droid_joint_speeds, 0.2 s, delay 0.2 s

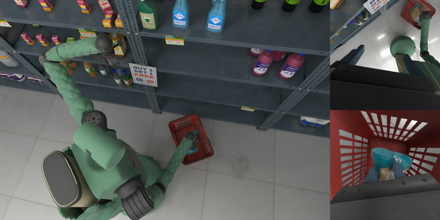R joints 4 -4 -25 79 -16 -88 109, 598 -31 209, 4 -26 -96, -99 -14 -1, 37. L joints 73 98 -32 138 -56 114 -131, 350 471 1095, 0 0 -100, 0 -100 0, 110. Torso joints 487. Camera 252 -370 2177, 16 37 -92, 83 -55 -8

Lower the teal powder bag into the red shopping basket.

[0.00, 0.00, 0.00, 0.00, 0.00, 0.00, 0.00, 0.74, 0.00, 0.00, 0.00, 0.00, 0.00, 0.00, 0.00, 0.00, 0.000]
